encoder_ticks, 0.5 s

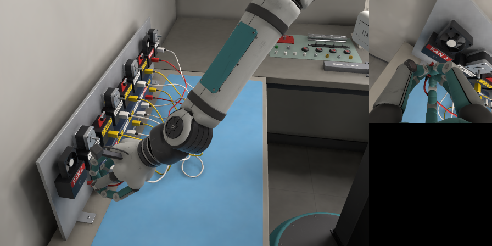R joints -20 68 72 84 -30 54, 836 158 150, 73 -26 -64, -51 -82 -25, 6, tips 0 -10 142, 7 -3 140, 5 7 141, -3 13 143, -11 -9 144. Torso joints 896. Camera 723 708 688, -10 -80 -59, -99 14 -1
1816,2820,2870,3009,1710,2658,6,0,-10,142,7,-3,140,5,7,141,-3,13,143,-11,-9,144,896

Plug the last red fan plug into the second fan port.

1823,2830,2850,3020,1723,2655,0,0,3,133,-11,3,126,-6,-9,127,7,-9,126,12,5,125,896
